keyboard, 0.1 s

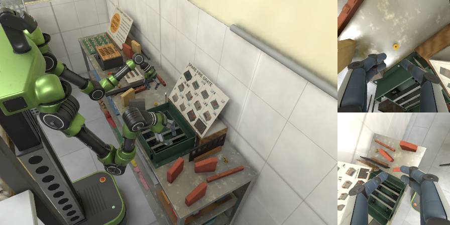R 17 871 702, 50 87 -2, -52 28 -81, 27, tips 0 -22 145, 12 22 147, -12 22 147. L -107 1092 1332, 8 100 -3, 96 -9 -27, 32, tips 0 25 146, 12 -24 147, -12 -24 147. Base. Camera 1247, 1 71 70, 100 -1 0

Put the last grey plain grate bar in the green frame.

R> x1 L> a1 f3 w6 q1
